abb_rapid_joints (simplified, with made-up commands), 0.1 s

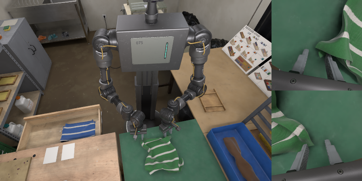R joints 4 10 -40 100 -15 -86 56, 393 -89 854, 24 0 -97, 0 -100 0, 39. L joints 7 15 -55 102 15 -93 73, 369 120 854, 20 13 -97, 53 -85 0, 40. Torso joints 944. Base. Camera 784 -81 1864, -63 -1 -77, 2 100 -4
T_ROB_R: MoveAbsJ [4.2,9.7,-40.4,99.6,-14.5,-85.9,55.6], v10, fine, tool0;
T_ROB_R: g_MoveTo 39.3;
T_ROB_L: MoveAbsJ [7.2,15.4,-55.4,102.3,14.8,-93.1,72.7], v10, fine, tool0;
T_ROB_L: g_MoveTo 39.7;
Set_torso [944.1];
Set_base [0.0,0.0,0.0];

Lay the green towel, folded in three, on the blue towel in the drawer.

T_ROB_R: MoveAbsJ [3.9,9.6,-40.2,100.3,-14.6,-86.5,55.4], v30, fine, tool0;
T_ROB_R: g_MoveTo 42.3;
T_ROB_L: MoveAbsJ [7.4,15.2,-55.6,102.0,14.8,-93.1,72.8], v20, fine, tool0;
T_ROB_L: g_MoveTo 33.7;
